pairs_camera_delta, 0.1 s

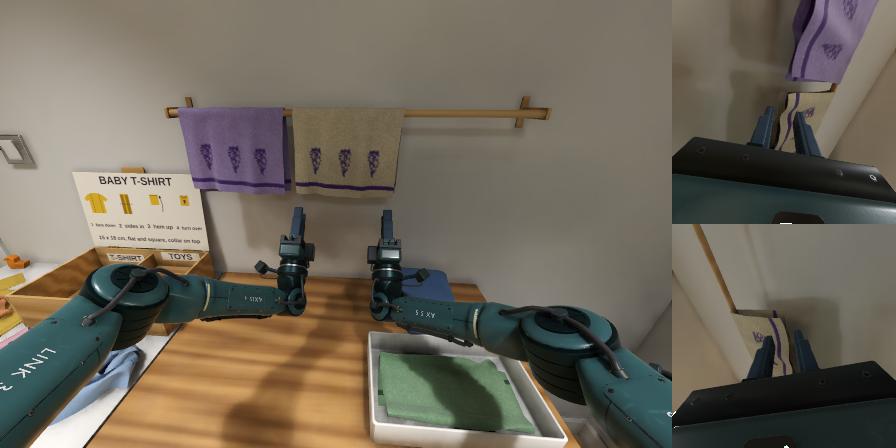R 124 -14 632, 6 -92 38, 5 39 92, 27. L -90 -22 646, 6 -92 39, -6 -39 -92, 27. Base. Head 5 25. Camera 1324, 0 -90 -43

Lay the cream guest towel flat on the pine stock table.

R: position x=+0 y=+0 z=+0 | L: position x=+0 y=+0 z=+0 | base forward=+0 left=+0 turn_left=+0.0 | head pan=+0.4 tilt=-0.3
